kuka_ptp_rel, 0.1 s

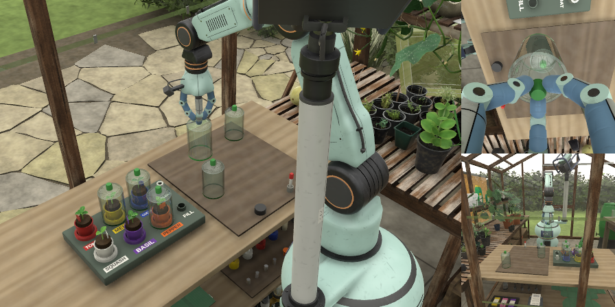R joints -4 17 99 -1 59 39, 481 29 326, 0 -1 -100, 82 -57 0, 13, tips 0 -14 146, 12 7 146, -13 7 146. Torso joints 320. Base. Camera -423 753 1076, 58 -55 -60, -68 -73 1

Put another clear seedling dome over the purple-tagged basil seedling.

PTP_REL {A1 -3.01, A2 0.53, A3 -1.05, A4 -0.54, A5 0.75, A6 2.32}
GRIP(0.1)
